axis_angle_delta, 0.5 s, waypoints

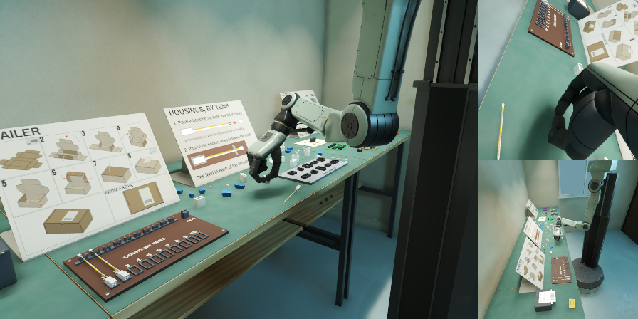R 277 -301 824, 1 -2 -100, 91 41 0, 0, tips 22 46 129, 25 66 131, 8 54 76, -14 51 67. Base. Camera 427 632 1157, -7 -96 -26, -100 8 -2

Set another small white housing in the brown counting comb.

position: -0.4 1.1 -3.1; rotation: 0.06 0.03 1.00 13.5; thumb: 0.1 0.5 -0.2; index: 0.1 -0.6 -0.3; middle: 0.0 -0.1 0.1; ring: 0.0 0.0 0.0
base: 0.0 0.0 0.0
